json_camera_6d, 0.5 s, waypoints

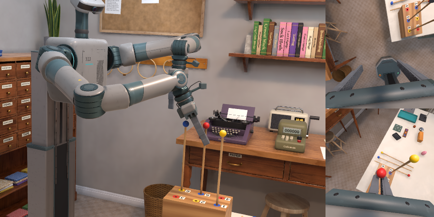R 164 124 1439, 45 88 13, -7 18 -98, 7. L 66 -21 1753, -5 98 19, -41 15 -90, 128. Camera 705, 5 -98 -19
{"right": {"position": [0.164, 0.124, 1.439], "rotation": [0.890, -0.434, -0.142, -0.069, 0.178, -0.982], "gripper": 0.007}, "left": {"position": [0.066, -0.021, 1.753], "rotation": [0.912, 0.124, -0.392, -0.408, 0.150, -0.901], "gripper": 0.128}}

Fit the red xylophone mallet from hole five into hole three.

{"right": {"position": [0.168, 0.041, 1.424], "rotation": [0.889, -0.431, -0.153, -0.078, 0.188, -0.979], "gripper": 0.000}, "left": {"position": [0.065, -0.021, 1.753], "rotation": [0.912, 0.123, -0.392, -0.408, 0.150, -0.901], "gripper": 0.128}}
